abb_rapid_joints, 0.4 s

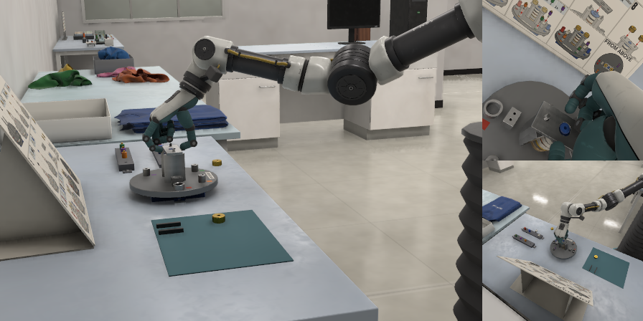R joints 48 39 52 45 -72 -24, 581 -552 87, -2 7 -100, 100 3 -2, 22, tips 17 21 106, 17 73 108, 6 43 72, -10 41 63, -22 40 56. Torso joints 327. Base. Camera 746 770 407, -23 -94 -25, -97 24 -2
MoveAbsJ [48.3,39.3,52.5,45.2,-71.9,-24.5], vmax, fine, tool0;
g_MoveTo 22.0;
Set_thumb [16.9,20.8,106.5];
Set_index [16.9,72.7,107.7];
Set_middle [6.0,43.0,71.8];
Set_ring [-10.0,40.5,63.2];
Set_little [-21.9,39.7,56.1];
Set_torso [327.3];
Set_base [0.0,0.0,0.0];

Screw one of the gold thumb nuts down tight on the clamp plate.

MoveAbsJ [47.4,39.4,60.1,45.7,-77.1,-21.9], vmax, fine, tool0;
g_MoveTo 22.2;
Set_thumb [16.9,20.2,106.7];
Set_index [16.9,72.7,107.6];
Set_middle [6.0,43.9,73.9];
Set_ring [-10.0,40.6,65.5];
Set_little [-21.7,39.6,58.1];
